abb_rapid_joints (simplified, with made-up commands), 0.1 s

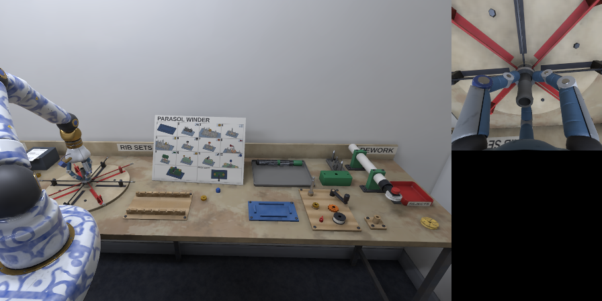R joints -41 53 -30 95 37 43 -63, 524 171 61, -1 1 -100, 56 83 0, 25, tips 0 -22 145, 17 9 145, -18 10 144. Torso joints 591. Base. Camera -345 -481 681, 87 4 -49, 4 -100 -1
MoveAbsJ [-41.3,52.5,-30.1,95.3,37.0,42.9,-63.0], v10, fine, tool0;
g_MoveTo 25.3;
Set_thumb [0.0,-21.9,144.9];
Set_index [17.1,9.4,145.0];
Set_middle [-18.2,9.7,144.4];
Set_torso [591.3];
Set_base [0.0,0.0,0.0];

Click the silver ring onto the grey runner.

MoveAbsJ [-40.8,53.6,-29.4,94.8,37.4,42.3,-63.2], v50, fine, tool0;
g_MoveTo 10.5;
Set_thumb [0.0,-6.9,137.9];
Set_index [-2.9,-1.6,133.0];
Set_middle [0.8,-0.3,134.4];
Set_base [0.0,0.2,0.0];
